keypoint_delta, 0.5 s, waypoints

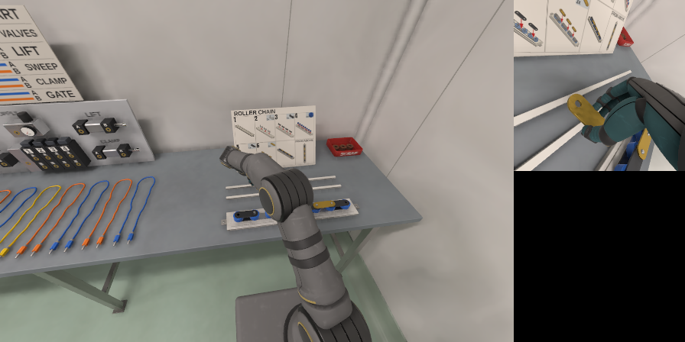R 0 588 560, 0 100 1, 87 0 49, 24, tips 13 20 104, 17 57 105, 3 57 105. Base. Head -8 43. Camera 670, 0 68 73, 100 0 0

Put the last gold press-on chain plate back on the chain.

R500495436532500491468500505t501512497i500492498m501496499 B500500500
